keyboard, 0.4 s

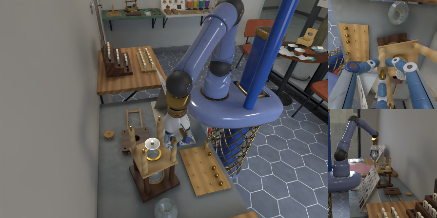R 47 533 442, 0 100 -1, -98 0 22, 16, tips 0 -16 146, 14 8 146, -14 8 146. Base. Camera 815, 1 64 77, 100 -2 0

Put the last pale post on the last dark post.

> r11 z4 thumb 0 -12 5 index 14 8 7 middle -15 9 7
